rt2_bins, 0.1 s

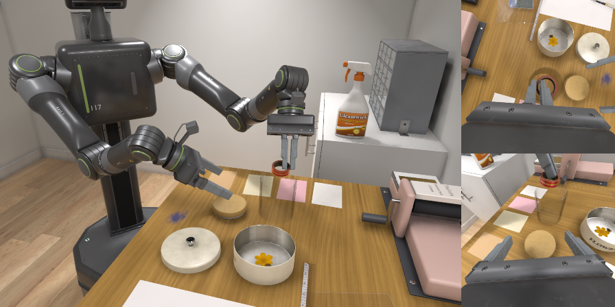R 637 144 91, 23 77 -59, 96 -29 0, 110. L 725 282 143, 39 -28 -88, -59 -81 -1, 7. Camera 1254 -177 498, -79 44 -43, 49 87 0

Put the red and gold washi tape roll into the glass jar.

0 128 128 128 128 128 128 0 127 127 128 129 128 126 241
